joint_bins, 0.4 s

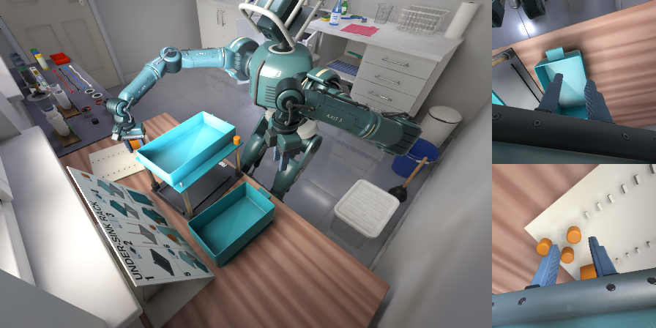R joints 98 24 -121 51 -66 74 -38, 616 -252 75, 0 0 -100, 86 -50 0, 42. L joints 118 72 -91 115 109 -110 21, 359 330 278, -1 0 -100, 42 91 0, 33. Torso joints 313. Base. Camera 734 624 742, -45 -54 -71, -77 64 0

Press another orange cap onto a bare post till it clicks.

116 125 128 122 125 119 124 98 128 128 128 128 128 128 128 76 128 128 128 128
